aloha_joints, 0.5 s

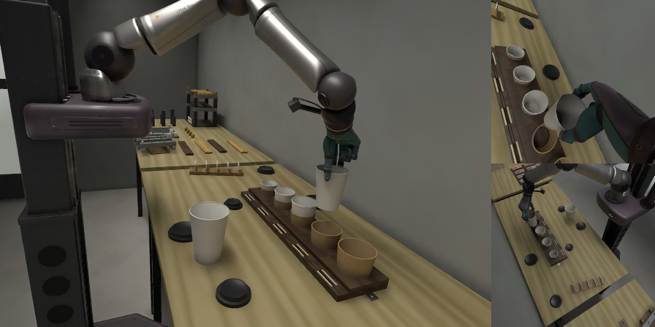R joints 17 61 -37 77 -99 -66 59, 577 -271 210, 3 -3 -100, 80 60 0, 74, tips 14 3 125, 24 92 126, 7 92 126, -10 41 62, -21 40 56. Torso joints 875. Base. Camera 68 -852 448, 39 87 -30, 92 -39 7
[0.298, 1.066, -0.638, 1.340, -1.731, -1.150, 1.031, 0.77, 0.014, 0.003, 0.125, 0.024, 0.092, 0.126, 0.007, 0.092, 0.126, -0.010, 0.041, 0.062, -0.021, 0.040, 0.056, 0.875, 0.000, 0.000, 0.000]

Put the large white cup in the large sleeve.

[0.396, 1.145, -0.630, 1.288, -1.715, -1.180, 0.957, 0.60, 0.015, 0.010, 0.125, 0.024, 0.089, 0.126, 0.007, 0.088, 0.125, -0.010, 0.043, 0.058, -0.021, 0.041, 0.053, 0.875, 0.000, 0.000, 0.000]
